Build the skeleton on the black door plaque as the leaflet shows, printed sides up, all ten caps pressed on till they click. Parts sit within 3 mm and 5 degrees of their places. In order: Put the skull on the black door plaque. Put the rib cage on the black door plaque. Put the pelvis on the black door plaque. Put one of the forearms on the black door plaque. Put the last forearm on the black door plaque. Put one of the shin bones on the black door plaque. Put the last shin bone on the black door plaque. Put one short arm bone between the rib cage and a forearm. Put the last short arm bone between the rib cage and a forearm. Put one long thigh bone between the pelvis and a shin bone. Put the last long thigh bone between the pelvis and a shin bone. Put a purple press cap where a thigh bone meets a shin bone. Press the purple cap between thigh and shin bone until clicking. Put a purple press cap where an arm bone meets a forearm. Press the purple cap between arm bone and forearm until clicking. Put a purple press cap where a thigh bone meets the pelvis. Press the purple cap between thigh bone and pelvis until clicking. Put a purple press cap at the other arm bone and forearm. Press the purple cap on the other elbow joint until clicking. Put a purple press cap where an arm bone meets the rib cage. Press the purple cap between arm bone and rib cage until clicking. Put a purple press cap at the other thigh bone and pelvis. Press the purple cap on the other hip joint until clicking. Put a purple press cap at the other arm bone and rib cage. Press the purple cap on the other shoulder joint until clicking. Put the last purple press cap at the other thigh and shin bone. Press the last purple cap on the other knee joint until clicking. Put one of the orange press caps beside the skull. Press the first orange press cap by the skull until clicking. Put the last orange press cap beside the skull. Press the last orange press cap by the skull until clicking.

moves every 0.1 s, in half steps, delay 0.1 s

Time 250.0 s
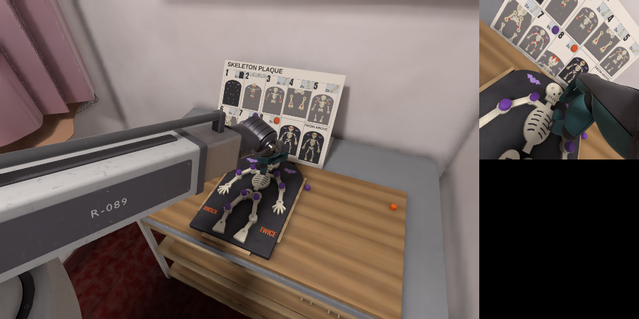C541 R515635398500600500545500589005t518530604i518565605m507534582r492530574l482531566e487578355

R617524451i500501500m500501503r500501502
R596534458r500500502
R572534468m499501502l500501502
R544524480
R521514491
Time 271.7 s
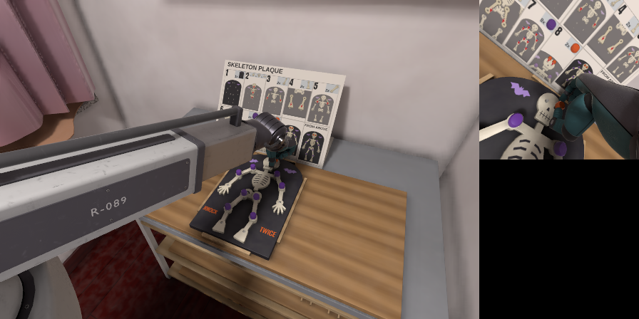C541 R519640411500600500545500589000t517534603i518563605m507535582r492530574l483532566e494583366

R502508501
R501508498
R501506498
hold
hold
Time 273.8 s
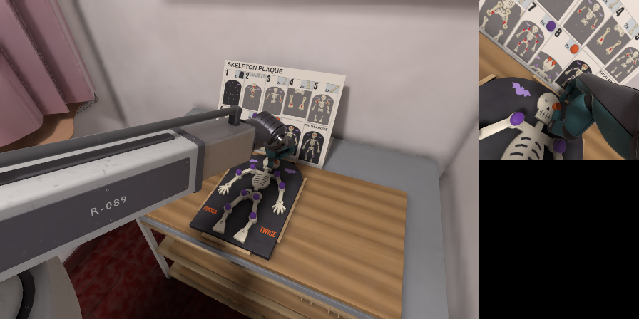C541 R519638410500600500545500589006t518529604i518565605m506536587r491531578l482533569e494582365

R497508488
R500510497
R502512501
R502514501
R501518498i499502502
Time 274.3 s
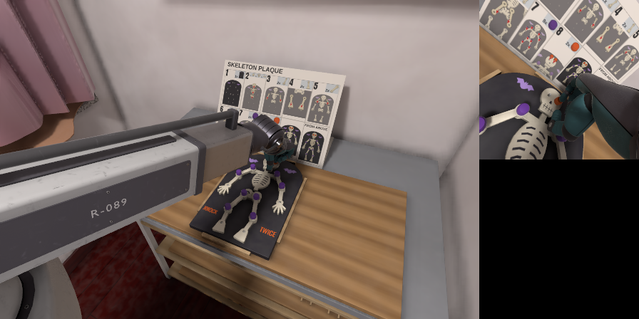C541 R518639407500600500545500589006t518529604i518564604m506536587r491531578l482533570e492583363

R501518498
R501516498497500500500
Ri498506505
Ri498507506
Ri498508507
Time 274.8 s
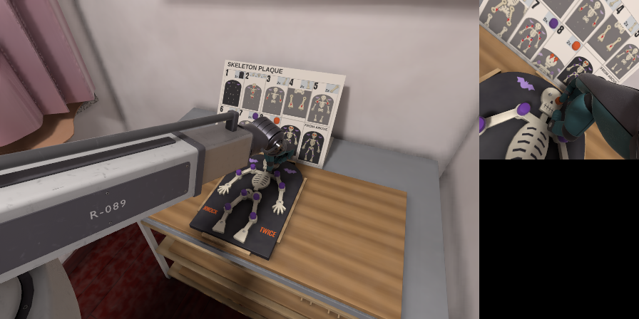C541 R518640407500600501545499589005t518529604i519562601m506536587r491531578l482533570e493584363

R501514498i498509507
Ri497510508
hold
Ri497511508
Ri497512508
R501508498i497513508
R501494498i497514508
R505488506
R510494520i497512505
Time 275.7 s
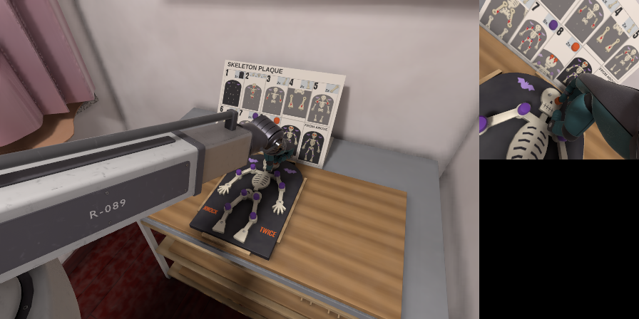C541 R517639407500600500545500589006t518529604i518565606m506536587r491531578l482533570e492582362

R511506525i499503501
R508518516i502493496
R505522506i502490495
R503518502i502492495
R502510501
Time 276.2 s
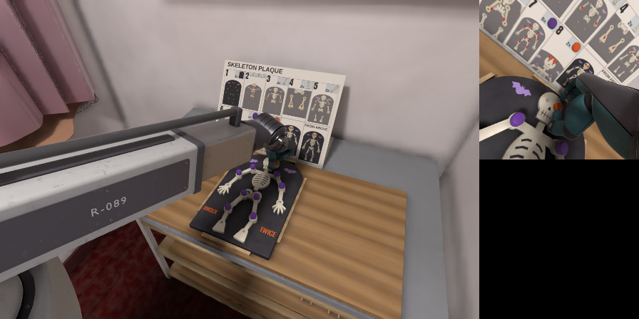C541 R519641411500600500545500589009t518529604i517570608m506536587r491531578l482533570e494584366

hold
hold
Ri500497500l501500501
Rt500503500i500495499
hold
Rt500504500i501495499l500500501
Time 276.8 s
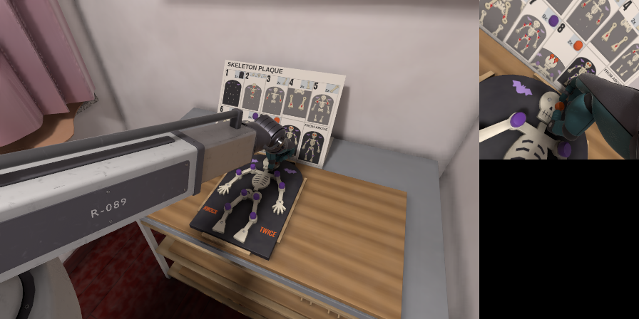C541 R519642411500600500545500589004t518531604i518563605m506536587r491531578l482532570e494585367

Ri500500499
Rt500503500i500501500
Rt500498499i500498499
Rt500500498i501495498m501499497r500499497l501500498
Rm501498496r500499496l501499496
R501498498t500502499m500498496r500499496
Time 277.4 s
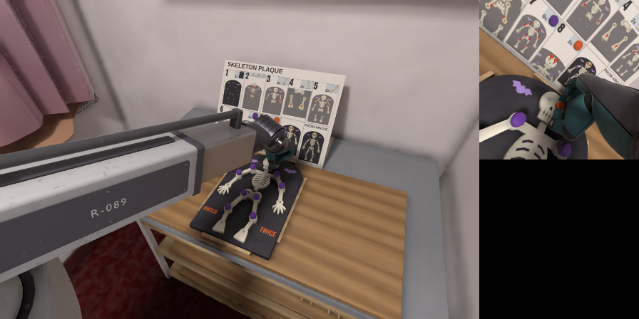C541 R519642411500600500545500589001t518533603i519562604m506536585r491531577l482532569e494585367

R501496498m500498496r500499496l501499496
R501494498m500498496r500499496l501500496
Rm500499496r500499496
Rt500502499i500495498m500499497r500499496l501500497
Rm500500497r500499496
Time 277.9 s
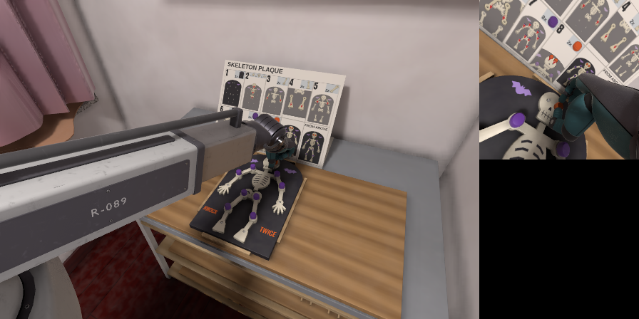C541 R519641411500600500545500589000t518534603i519561604m507533580r492530572l483531563e494584367

Rm500500497
Rr500500497
R500496500t500501499i500498499m500500499r500500499
R500488500t500499500i500500499m500500502r500500501l500500501
R501478498i500501500m500500502
R503472500t500498500i500503501m500500502r500500502l500500502
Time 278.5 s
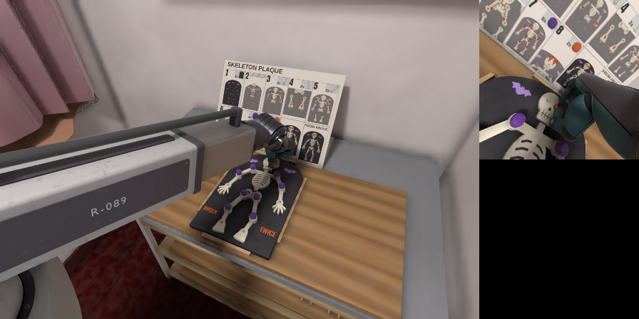C541 R519639411500600500545500589000t518534603i519560603m507533577r492529570l483531561e494582366

R500474500500502500500t500495501i499506501m500501503r500501503l500500502
R496484499t500494501i499506501m500501505r500501503l500500502
R481492496500506500500m500501505r500501503l500500502
R460496491500512500500t500498500m500501504r499502505l500502507
R433498487500520500500m500501503
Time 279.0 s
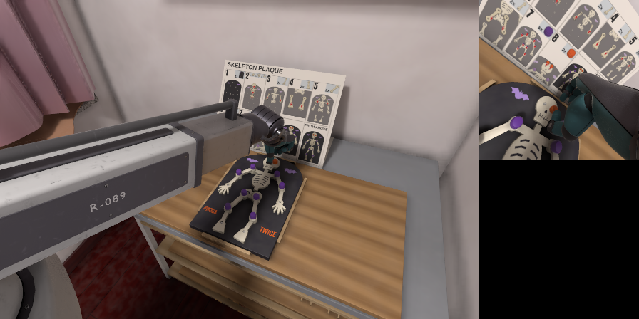C541 R517635410500600500547500588007t518528604i518567605m507534582r492530573l483531564e492579366

R411498480500528500500l500501502
R391498476500534500500m500501502l500500502
R383498475500536500500m500501502l500500502
R381500476500536500500m499501502
R381500476500536500500m499501501
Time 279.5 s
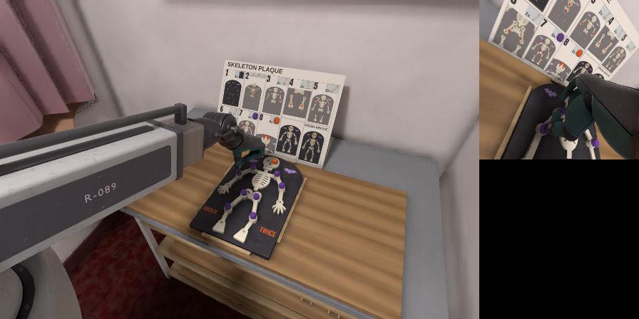C541 R493634405500600500568500573008t518528604i518567605m507535586r491532578l482532569e464577362

R383500488499538502500
R387500503499538502500m500501500
R385502509499538502500
R382502504499536502500
R377502493499536502500
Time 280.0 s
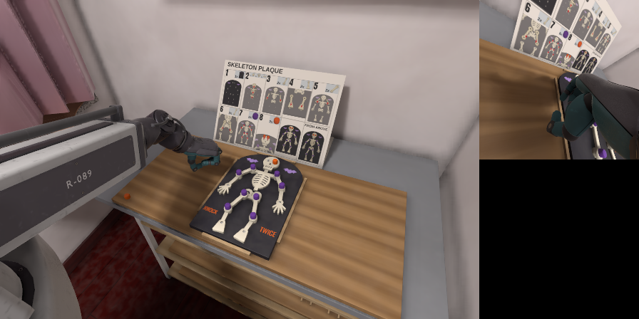C541 R462634403501600500589499547009t518528604i518567605m506536587r491532578l482532570e433577364

R374500483499538502500
R372500472499538502500
R373502461498538503500
R380510451498536503500
R389526442498536503500
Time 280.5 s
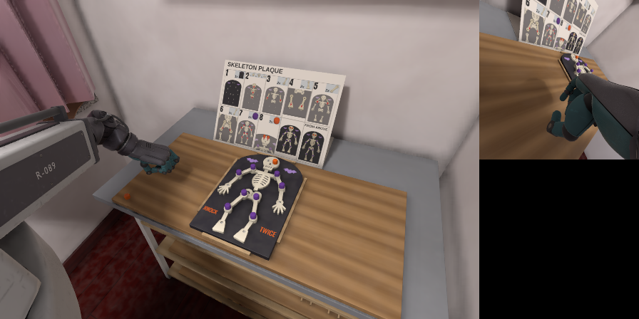C541 R428634398501600501599499514009t518528604i518567605m506536587r491532578l482532570e404577366

R404534448498532503500
R423532467498524503500
R446526483497516505500
R469516495497510505500
R488508499
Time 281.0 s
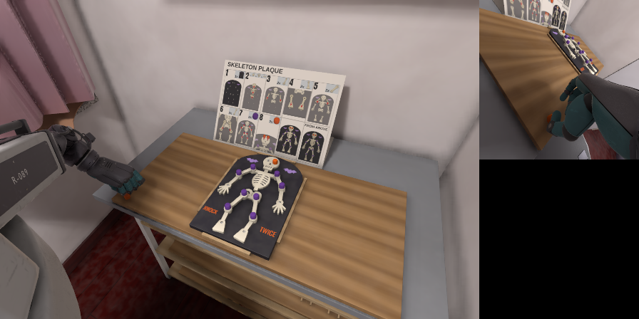C541 R405642387501600501599499489009t518528604i518567605m506536587r491532578l482532570e384583364

hold
hold
hold
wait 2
R497506498
R492510494
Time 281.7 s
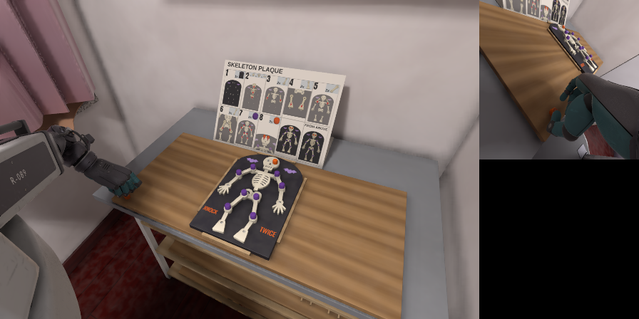C541 R403642387500600500599500488009t518528604i518567605m506536587r491532578l482532570e383584364

R494514495
R501518498
R503520500
R503518500t500502500i500499500
R502514501t500505500i501496500
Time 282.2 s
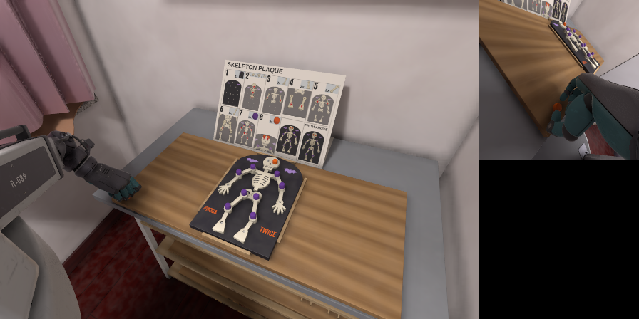C541 R402646386500600500599500488009t518528604i518567605m506536587r491532578l482532570e382587364

R502510501
R503506500i501495500
Rt500502500i500495499
hold
Rt500502500i500495499
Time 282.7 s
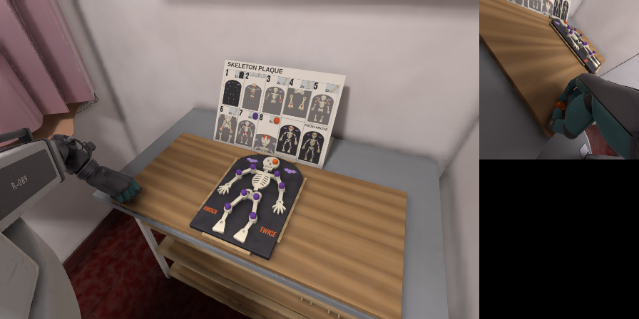C541 R402648386500600500599500488002t518533604i519563605m506536587r491532578l482532570e382588364

Rt500499499i500499500m500500499r500499498
Rm500499497r501499497l500500499
Rt500501499i500498499m500498496r501499496l501500498
Rr500499496l501500498
Rm500499498r500499496l501500498
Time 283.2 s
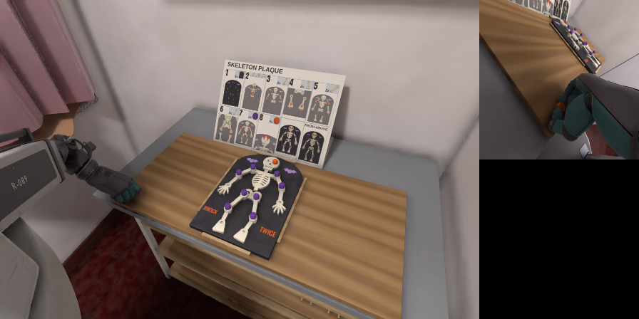C541 R402649386500600500599500488001t518532603i518561604m506536584r492531577l482532568e382588364

R502494501
R502486501m500500499
R503478500
R503470500
R506460502
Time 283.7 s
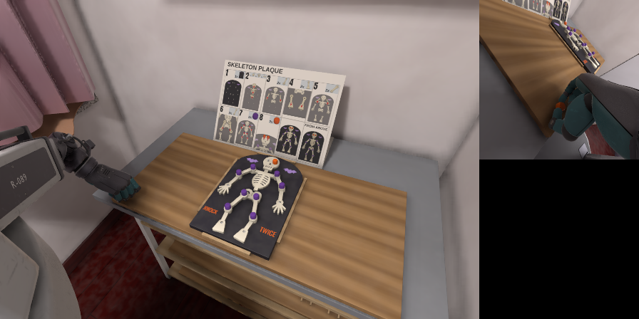C541 R402645386500600500599500488000t518533604i518561604m506535582r492530574l483532566e382585364

R515454503498496499500
R535458513498490499500
R557468524500482500500
R586480542500472500500
R608490555500466500500
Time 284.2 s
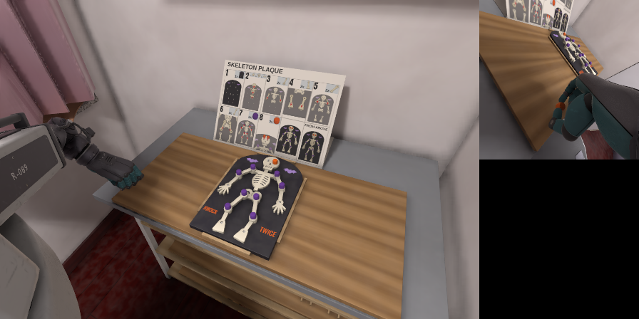C541 R411636390500600499600500498000t518533604i518561604m506535582r492530574l483532566e392577365

R626496558500462500500
R638498552503458500500
R643500541503456500500
R642500528503458500500
R639500516501458498500
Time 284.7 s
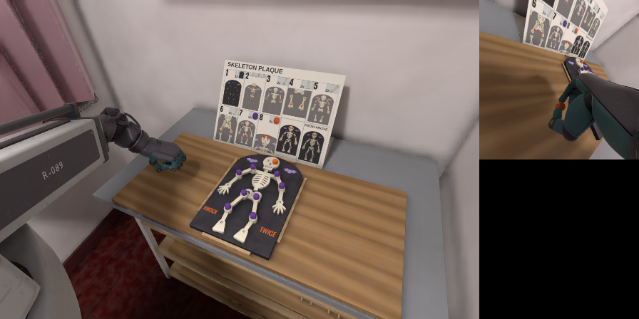C541 R441635402499600499595502530000t518533604i519561604m506535582r492530574l483532566e416577367

R634500505504458498500
R633500504504458498500
R632500508503458500500
R634500520501458498500
R634502530501458498500
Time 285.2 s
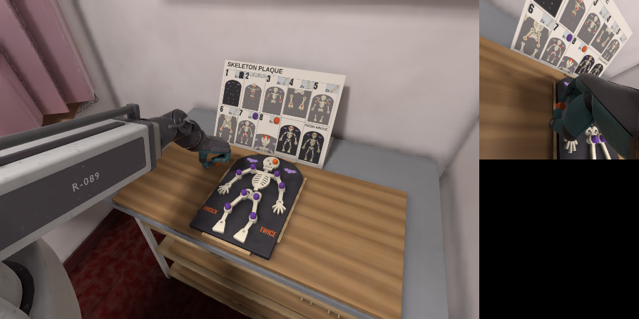C541 R476634405499600499577502563000t518533604i518561604m506535582r492530574l483532566e448577363

R630504532501460498500
R624508530503462500500
R605512526503468500500
R579518520503476500500
R549520511501486498500
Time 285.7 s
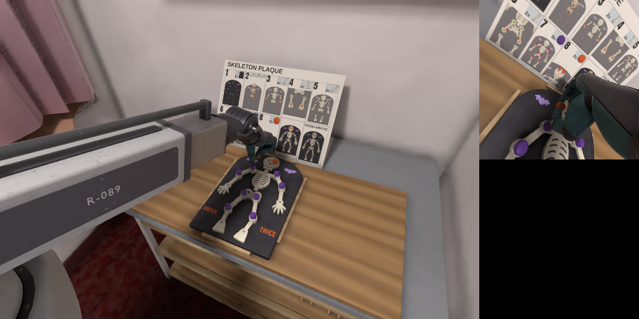C541 R507636412500600499551501586000t518533604i519561604m506535582r492530574l483532566e482579368

R524516505
R509508501500498500500
hold
hold
hold
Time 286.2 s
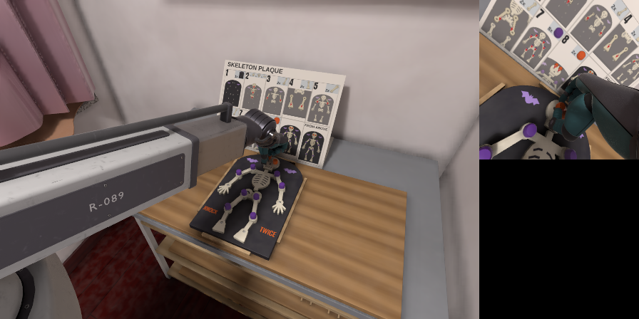C541 R514639414500600499545500589000t518533604i518561604m506535582r492530574l483532566e489582369

hold
hold
R500500500
hold
R502500501
R502500501
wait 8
R500504500502500501500
R500508500
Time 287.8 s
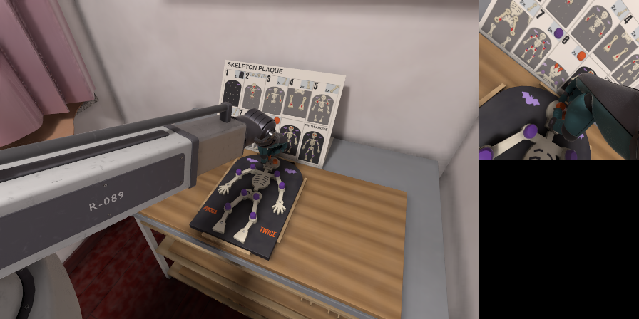C541 R514639414500600499545500589000t518533604i518561604m506535582r492530574l483532566e489582369

R501508498
R503508500
R502508501
R500508500
R501506498
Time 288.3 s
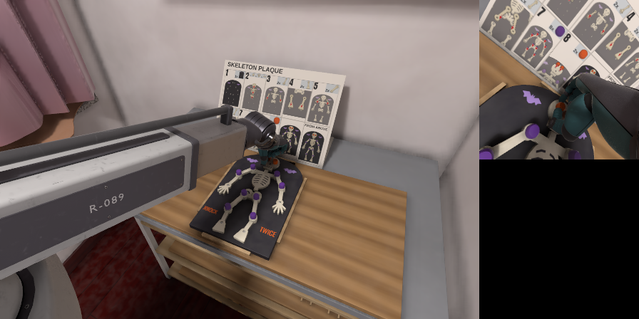C541 R514641414500600500545500589000t518533604i518561604m506535582r492530574l483532566e489584369

R503506500
hold
hold
hold
Ri500499500r500500499
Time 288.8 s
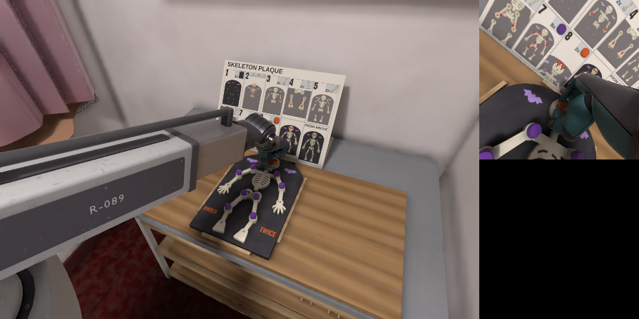C541 R514642414500600500545500589000t518533604i518561604m506535582r492530574l483532566e489585369

Ri500499500r500500501
Rt500499500i500501500r499500500
Rr500500499
Rt500498500i500501500r500500499
Rt500498500i500502500
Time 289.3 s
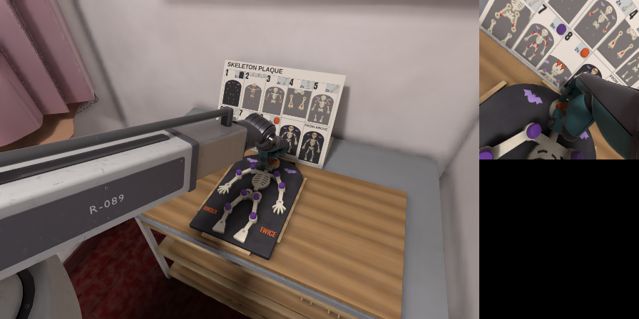C541 R514642414500600500545500589001t518533604i518562604m506535582r491530574l483532566e489585369

Rt500497500i499503500
Rt500498500m500501502r500500501l500500502
Rm500501503r500501502
Rm500501503r500501503l500501502
R500498500m500501502l500501502
R501492498m500501502l500501502
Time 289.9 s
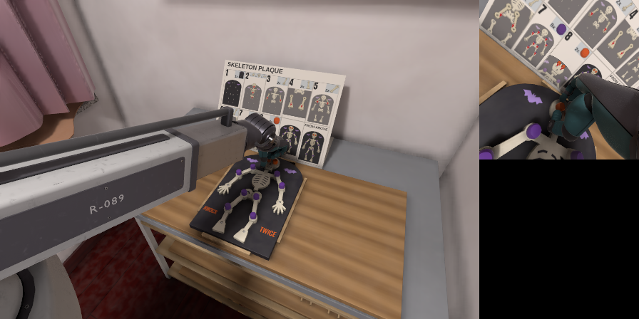C541 R514642414500600500545500589006t518529604i518565604m506536584r492531576l482532568e489585369

R502484497
R502478494i500501500l500500502
R498482486m500500501
R492490477
R494500478
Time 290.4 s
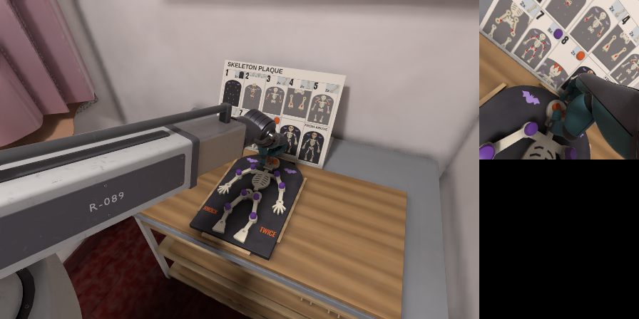C541 R513638413500600500545500589007t518529604i518566604m506536586r492531578l482532570e489582368

R498508489
R502512497500500500500
R501512498
R501514498i500500501
R501518498
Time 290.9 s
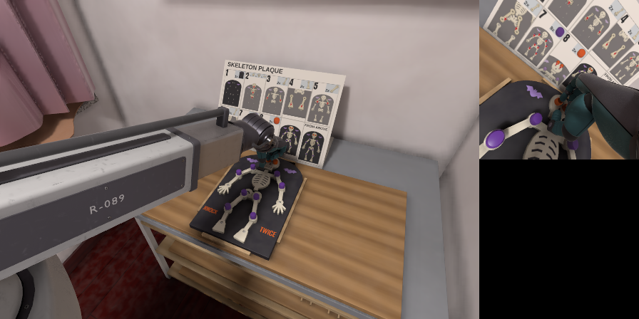C541 R512639410500600500545499589007t518529604i518565603m506536587r492531578l482532570e488583365

R501518498i499501503
Ri499502504
Ri499502505
Ri499503505
Ri499503506
hold
Ri498504506
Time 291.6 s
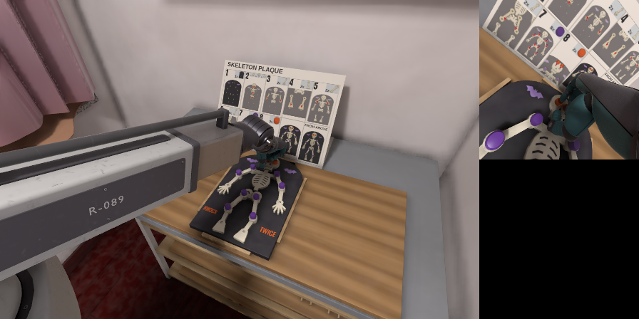C541 R512640410501600502545498589006t518529604i518564603m506536587r492531578l482532570e488583365

Ri498505506
Ri498505506
Ri498505506
R501510496i498506506
R501496496i498506506
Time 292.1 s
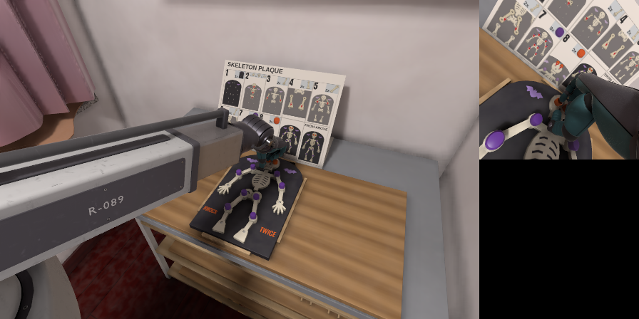C541 R512639410501600502545498589006t518529604i518564604m506536587r492531578l482532570e488583365

R504490505
R510494520
R511506523i500500499
R508518516i501497496
R504522508i501496496
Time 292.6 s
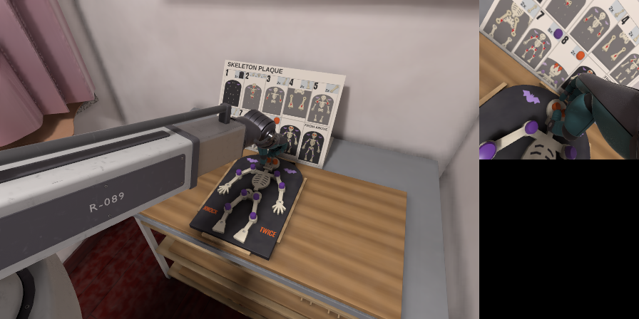C541 R514639413500600500545500589009t518529604i517569609m506536587r492531578l482532570e489582368

R502518504
R500510500
R501504498
hold
Ri501498499
Rt500503500i501495499
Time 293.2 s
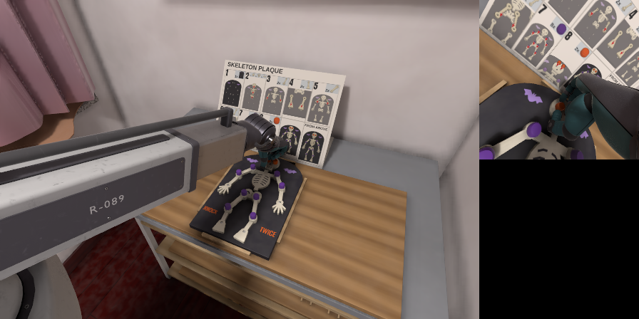C541 R514642414500600500545500589007t518529604i518566605m506536587r492531578l482532570e489585369

Rt500504500
Rt500504500i500495499
Rt500503500i499500500
Rt500502500
Rt500499500i501498499
Rt500500499i501495498m500499496r500499496l501499497
